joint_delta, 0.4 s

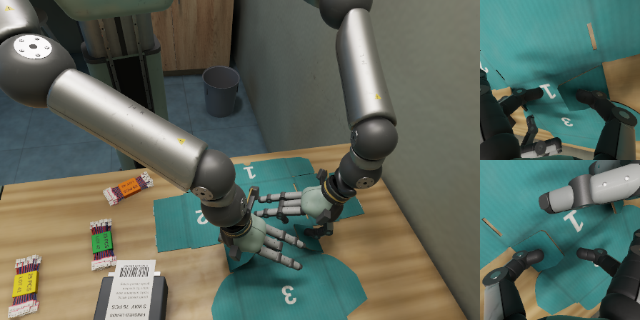R joints 75 -6 -103 42 -53 8 91, 627 116 840, 7 34 -94, 64 71 30, 46, tips 0 -32 131, 23 102 129, 0 31 130, -23 103 129. L joints 78 30 -106 54 -61 24 -13, 618 231 839, -8 -34 -94, 63 71 -31, 45, tips 0 32 131, 23 -102 129, 0 -31 131, -23 -103 129. Torso joints 805. Base. Camera 853 -90 1515, -54 33 -77, 42 90 9

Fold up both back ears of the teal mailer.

R470507508490552503481501t500498500i500500500m500500500 L472485505454521548479503t500502500i500500500m500500500r500500500 B500500500
